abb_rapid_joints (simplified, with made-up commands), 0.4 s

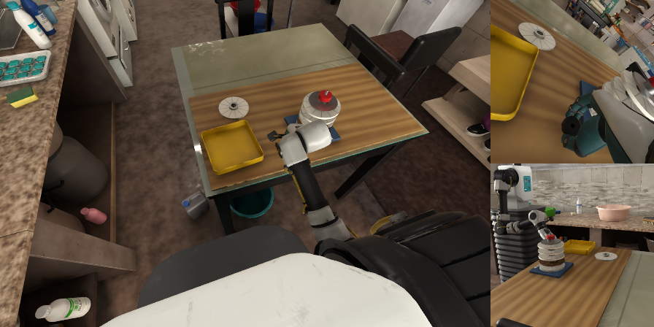R joints 0 13 114 -1 -78 24, 432 -317 54, -1 0 -100, 94 -33 -1, 28, tips 14 25 124, 24 67 125, 6 70 125, -10 43 56, -22 42 51. Torso joints 365. Base. Camera 68 -24 670, 49 -16 -86, -31 -95 1
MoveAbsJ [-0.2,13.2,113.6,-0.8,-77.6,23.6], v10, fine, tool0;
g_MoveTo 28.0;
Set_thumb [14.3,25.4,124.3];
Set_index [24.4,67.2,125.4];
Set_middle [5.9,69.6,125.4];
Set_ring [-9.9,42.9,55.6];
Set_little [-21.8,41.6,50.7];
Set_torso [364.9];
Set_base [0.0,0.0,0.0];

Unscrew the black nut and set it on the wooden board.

MoveAbsJ [-1.5,11.5,110.3,-2.9,-73.3,24.4], v80, fine, tool0;
g_MoveTo 13.4;
Set_thumb [15.5,45.1,119.2];
Set_index [22.9,58.3,123.2];
Set_middle [5.7,59.3,122.0];
Set_ring [-10.0,43.1,55.2];
Set_little [-21.4,41.6,50.7];
